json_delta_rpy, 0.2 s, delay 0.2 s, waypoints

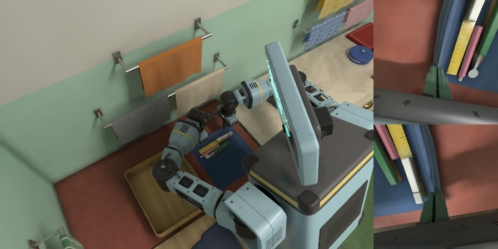R 489 -95 46, -1 0 -100, 100 -10 -1, 2. L 507 80 48, -1 0 -100, -100 8 1, 2. Base. Camera -16 511 1220, 45 -32 -83, -61 -79 -3

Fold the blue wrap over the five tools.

{"right": {"position": {"x": -16.0, "y": 1.8, "z": 16.8}, "rotation": {"roll": 0.5, "pitch": -0.4, "yaw": 0.2}, "grip": 0.05}, "left": {"position": {"x": -17.1, "y": 1.3, "z": 17.8}, "rotation": {"roll": -0.2, "pitch": -0.2, "yaw": -0.1}, "grip": 0.00}}
